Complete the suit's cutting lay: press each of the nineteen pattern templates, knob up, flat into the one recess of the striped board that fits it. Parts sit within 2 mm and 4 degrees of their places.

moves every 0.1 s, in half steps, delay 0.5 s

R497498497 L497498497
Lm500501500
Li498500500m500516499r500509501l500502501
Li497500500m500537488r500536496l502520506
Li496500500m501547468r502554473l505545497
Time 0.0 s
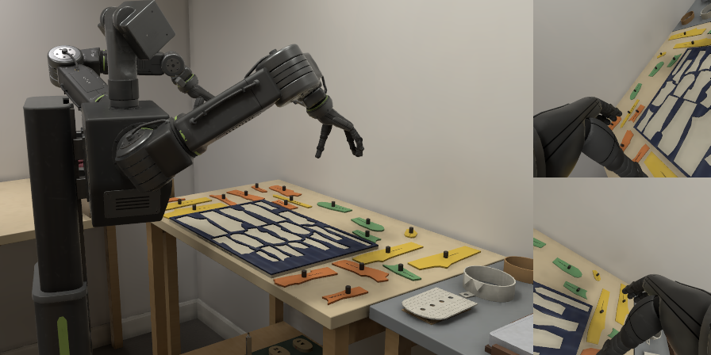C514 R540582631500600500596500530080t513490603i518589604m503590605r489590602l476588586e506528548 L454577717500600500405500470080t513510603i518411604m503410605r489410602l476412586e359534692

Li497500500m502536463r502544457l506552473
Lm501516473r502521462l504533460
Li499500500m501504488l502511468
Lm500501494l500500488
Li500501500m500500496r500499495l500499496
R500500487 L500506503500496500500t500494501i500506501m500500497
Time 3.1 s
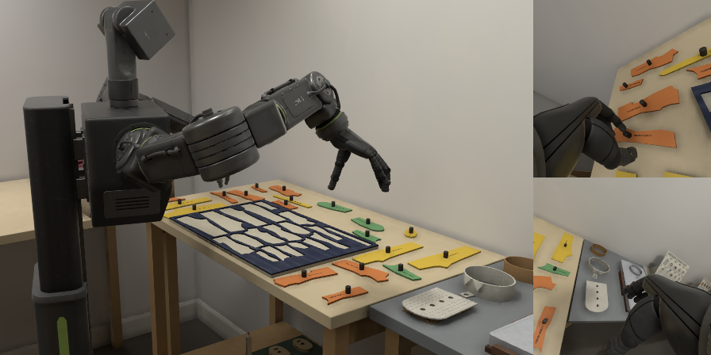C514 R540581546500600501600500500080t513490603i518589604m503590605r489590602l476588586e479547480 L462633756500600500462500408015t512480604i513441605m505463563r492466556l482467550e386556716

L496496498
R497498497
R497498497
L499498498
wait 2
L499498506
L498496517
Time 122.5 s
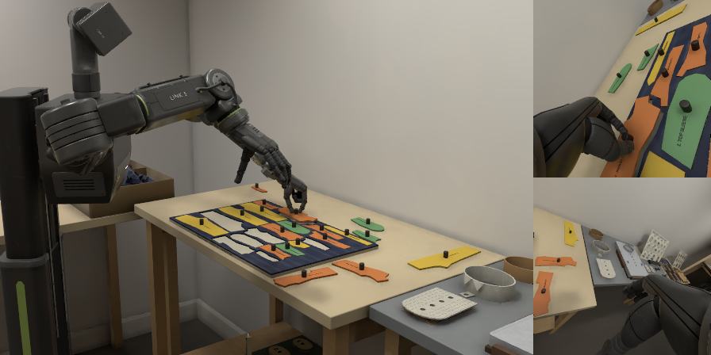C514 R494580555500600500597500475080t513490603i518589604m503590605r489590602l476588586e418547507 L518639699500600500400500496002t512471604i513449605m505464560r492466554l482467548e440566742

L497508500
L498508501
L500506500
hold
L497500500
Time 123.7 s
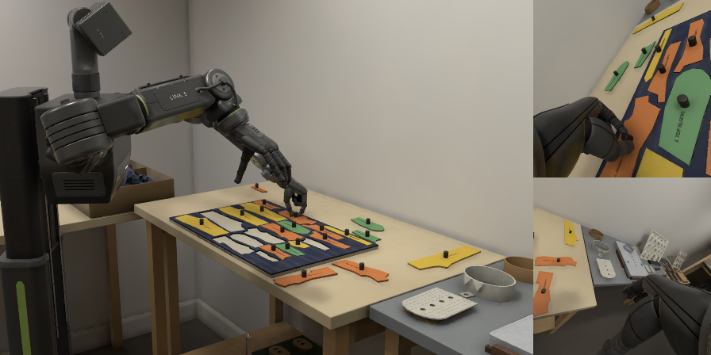C514 R494580555500600500597500475080t513490603i518589604m503590605r489590602l476588586e418547507 L518642699499600499400499498002t512471604i513449605m505464560r492466554l482467548e440567742

L498472504t500503500i500497500
L489460525500502500500t500508500i500493500m500500501r500500501l500500501e479474515
L481456555500506500500
L469464591500510500500m500500502
L460478621500512500500r500500501
L454490636500514500500l500500501
L454496642500514500500e412508541
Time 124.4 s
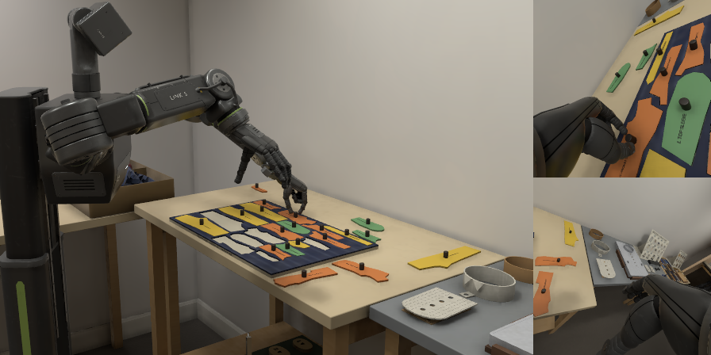C514 R494580555500600500597500475080t513490603i518589604m503590605r489590602l476588586e418547507 L518639699499600499400499498006t512474605i513446605m505464560r492466554l482467548e440566743

L454498642500514500500e420510532
L453498640502514499500e429512525
L453500640502514499500e437514518
L453498640502514499500
L454498642503514500500
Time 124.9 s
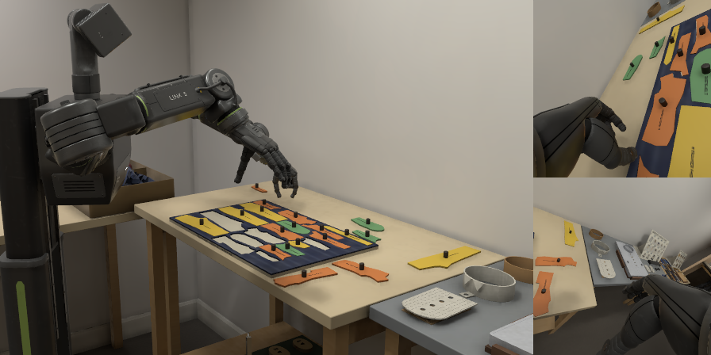C514 R494580555500600501597500475080t513490603i518589604m503590605r489590602l476588586e418547507 L511633722499600499400499506015t512480604i513441605m505464562r492467555l482467550e425564752

L454498642503514500500
L453500640502514499500
L454500636502514499500
L458502625502514499500
L466506606502512499500
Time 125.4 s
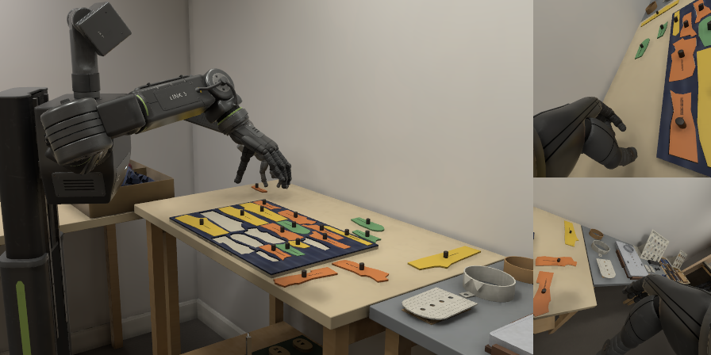C514 R494580555500600500597500475080t513490603i518589604m503590605r489590602l476588586e418547507 L501633754500600499401500517016t512481604i513441605m505464562r492467555l482467550e408566758

L476514572502508499500
L485518541
L493514516503502500500
hold
hold
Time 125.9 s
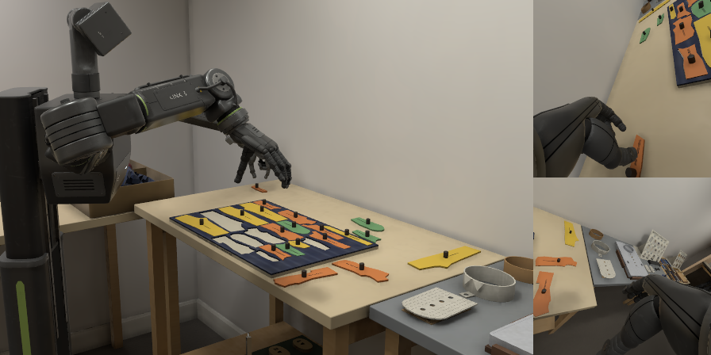C514 R494580555500600500597500475080t513490603i518589604m503590605r489590602l476588586e418547507 L491633785500600499404500527016t512481604i513441605m505464562r492467555l482467550e407569759

hold
hold
hold
hold
hold
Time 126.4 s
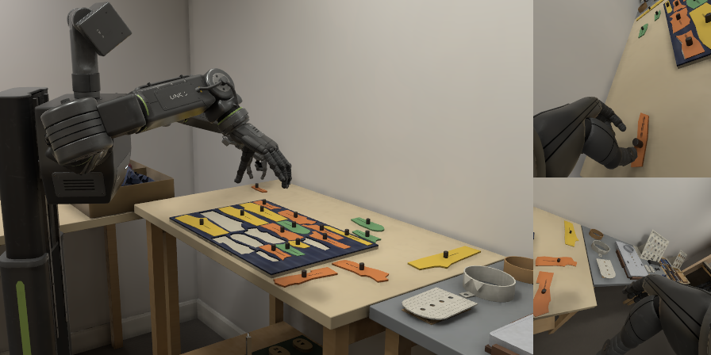C514 R494580555500600500597500475080t513490603i518589604m503590605r489590602l476588586e418547507 L489636792500600500405500530016t512481604i513441605m505464562r492467555l482467550e412572757

hold
L497514497t500495500i499504500
L499530496
L499538496t501495500i500504500
L499532498t500496500i500505500
L497520500t500496500i500505500
Lt500496500i501505500
Lt500496500i501505500
Lt500496500i501505500
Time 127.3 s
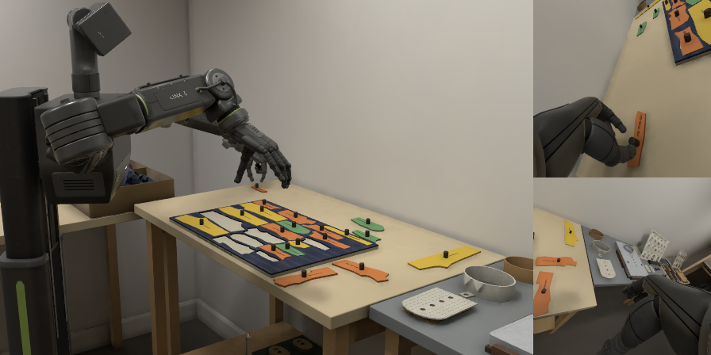C514 R494580555500600500597500475080t513490603i518589604m503590605r489590602l476588586e418547507 L489639792500600500405500530011t512477604i512443605m505464562r492467555l482467550e413573757

Lt500499500i500502500
Lt500498499i500502499m500500499r500500499l501500499
hold
L497496497
L497482497m500500499r500499499l500500499
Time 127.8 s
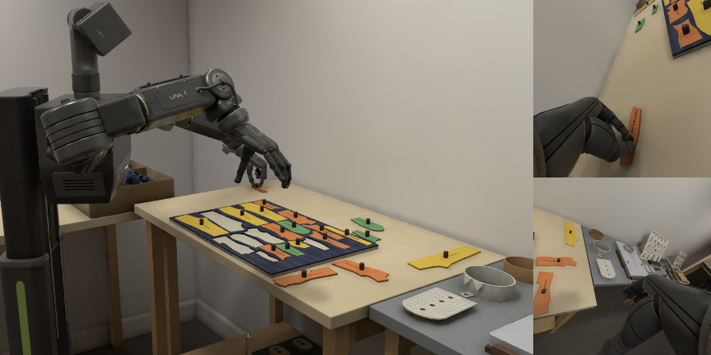C514 R494580555500600500597500475080t513490603i518589604m503590605r489590602l476588586e418547507 L489644792500600500404500530003t513472605i513449606m505464562r492467555l482467550e415575756

L498466494
L501448479
L500438453
L501444416500498500500
L501456382
L502474361499498498500
L504484354499498498500
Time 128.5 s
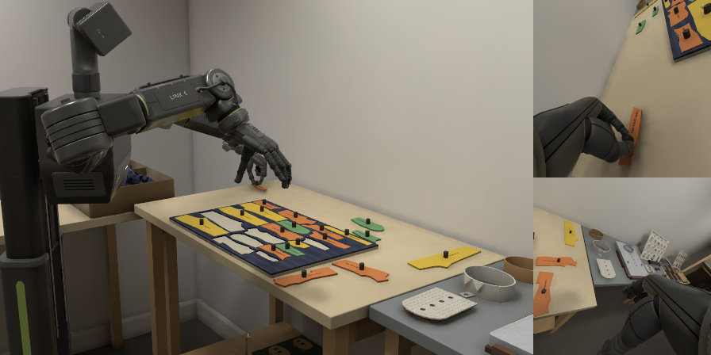C514 R494580555500600500597500475080t513490603i518589604m503590605r489590602l476588586e418547507 L489640792500600500405500530002t513472604i513450605m506463561r492466554l482467549e413573757

L504492351
L503496350497498500500
L503498350497498500500
L503500350
L503500350500498500500
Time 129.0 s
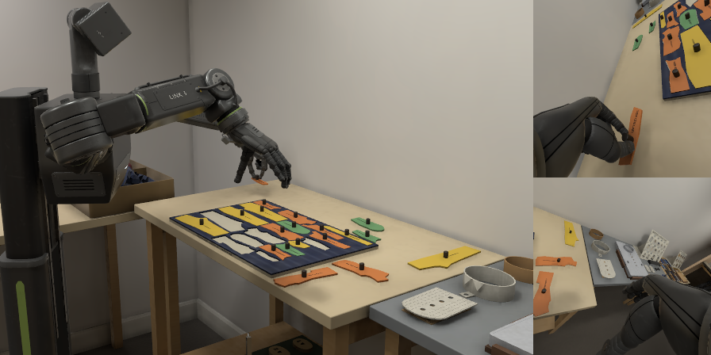C514 R494580555500600500597500475080t513490603i518589604m503590605r489590602l476588586e418547507 L489631770500600501404500528002t513472604i513450605m506463561r492466554l482467549e399569760

L503500350
L504498351497498500500e562494493
L503498353497498500500e575492487
L503498353497496500500e587492480
L503498353e597494469
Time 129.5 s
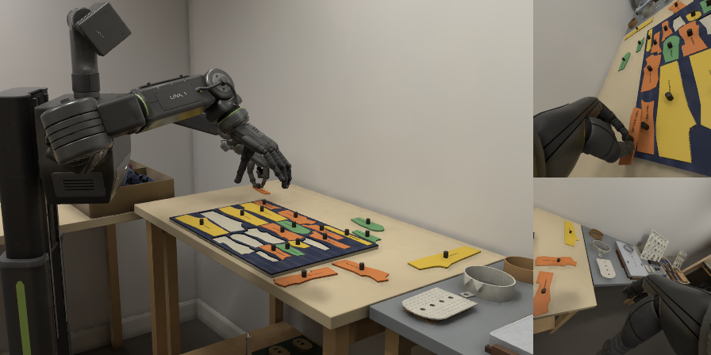C514 R494580555500600500597500475080t513490603i518589604m503590605r489590602l476588586e418547507 L491630740500600501404500527002t513472604i513450605m506463561r492466554l482467549e397569760

L504498354
L503498353499498498500
L503500353
L503498353499496498500
L503498353e617510409
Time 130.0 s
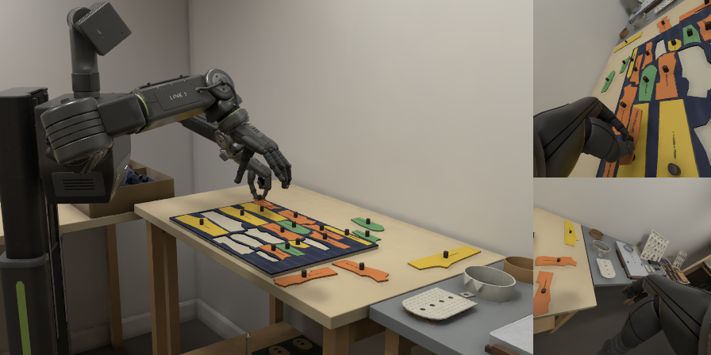C514 R494580555500600500597500475080t513490603i518589604m503590605r489590602l476588586e418547507 L492630704500600500403500525002t513472604i513450605m506463561r492466554l482467549e411568757

L503498353e610508398
L503498353500498500500e603506389
L501500354e592504379
L501502354499498498500e584488366
L502506358499498498500e572472358
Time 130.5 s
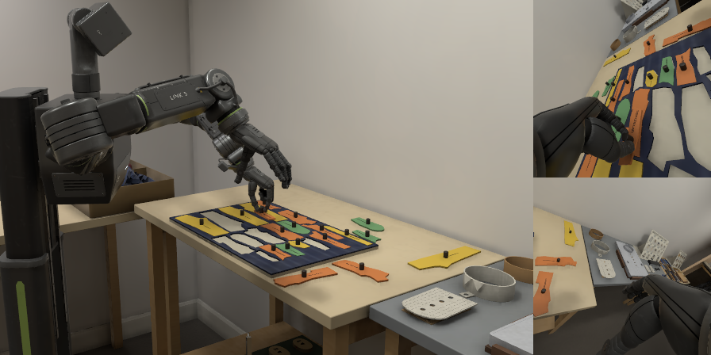C514 R494580555500600500597500475080t513490603i518589604m503590605r489590602l476588586e418547507 L493630671500600500403500523002t513472604i513450605m506463561r492466554l482467549e436569746

L501518379499498498500e553480373
L500530409e532502401
L499536449
L499534480
L499524498
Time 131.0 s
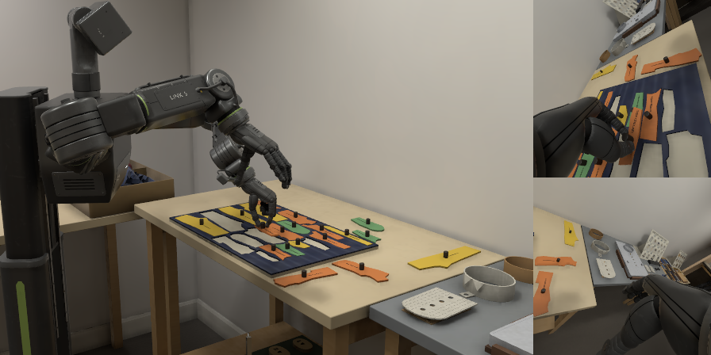C514 R494580555500600500597500475080t513490603i518589604m503590605r489590602l476588586e418547507 L494631638500600500402500521002t513472604i513450605m506463561r492466554l482467549e459570720

L500514503
L498506501
hold
hold
hold
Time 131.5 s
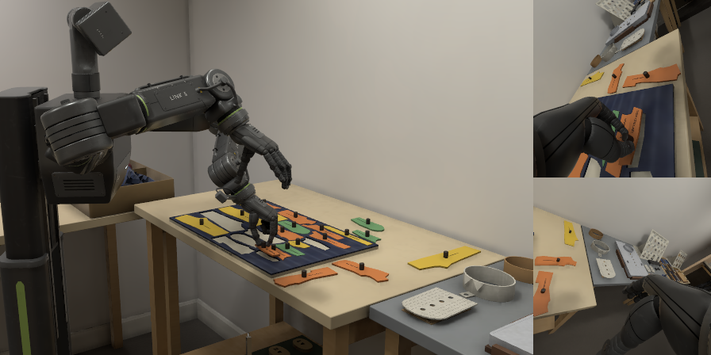C514 R494580555500600500597500475080t513490603i518589604m503590605r489590602l476588586e418547507 L495638622500600500402500520002t513472604i513450605m506463561r492466554l482467549e466570700

hold
hold
hold
L497498505
hold
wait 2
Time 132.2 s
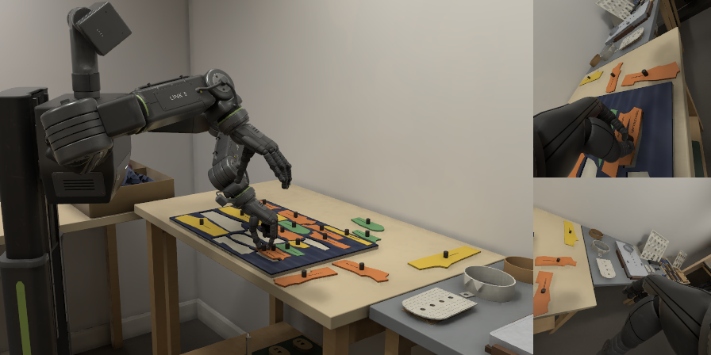C514 R494580555500600501597500475080t513490603i518589604m503590605r489590602l476588586e418547507 L495639622500600500402500520002t513472604i513450605m506463561r492466554l482467549e466571700

hold
L497504503497498497500
L497506503496496495500
L497510503
L498510504497498497500
L500510503
L498510501
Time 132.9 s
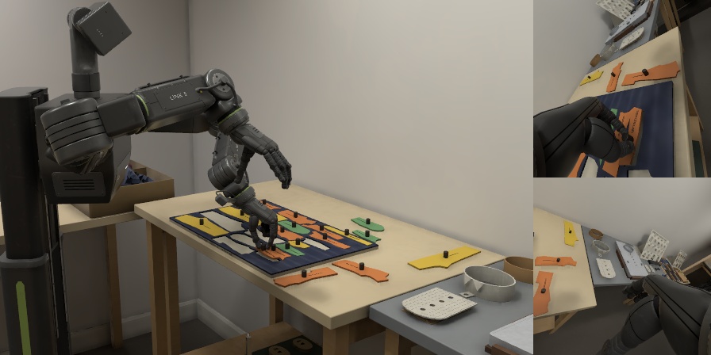C514 R494580555500600501597500475080t513490603i518589604m503590605r489590602l476588586e418547507 L495639623500600500402500520002t513472604i513450605m506463561r492466554l482467549e466571700

L498506501
hold
hold
hold
Ri499500500m500494500r500499500
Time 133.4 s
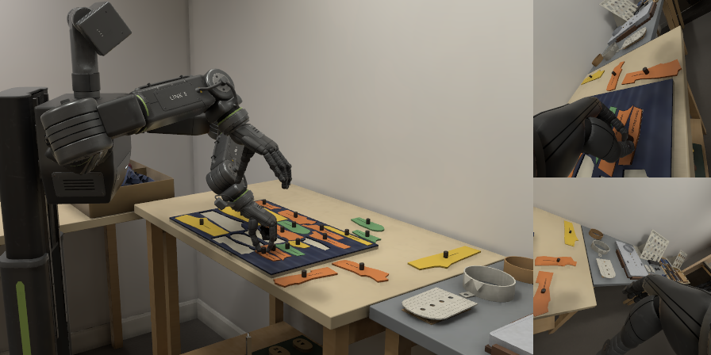C514 R494580555500600501597500475080t513490603i518589604m503590605r489590602l476588586e418547507 L495641623503600498402503519002t513472604i513450605m506463561r492466554l482467549e466573701

Ri498500500m500472495r500483501l501493503
Ri496500500m501453477r501456489l503469505
Ri496500500m502456463r502447464l506449489
Rm502476466r502464455l505454464
Rr501486468l505477460
Rm500498493l501497475
Rm500499496r500500498l500500494
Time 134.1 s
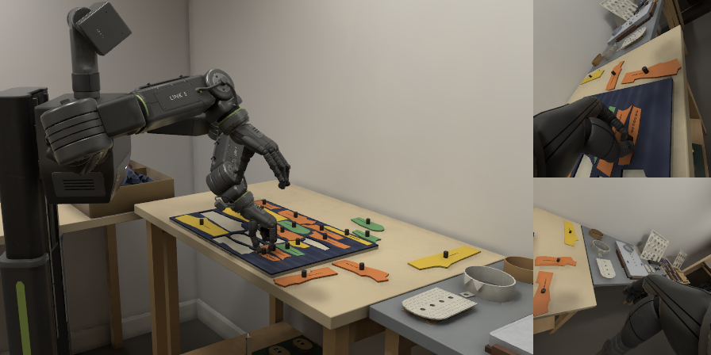C514 R494580555500600501597500475080t513490603i517589604m503580605r489586603l477586587e418547507 L495642623503600498402503519002t513472604i513450605m506463561r492466554l482467549e466574700

Rt500502501i500497501r500501496l500500498 Lt501499500i500501500
Rt500508501i500492501 L498498501t500499500
Rt500511501i500488501 Lt500501500i500499500
Rt500512501i500490500 L498496501t500502500i500499500
L497494503t500502500i500498500
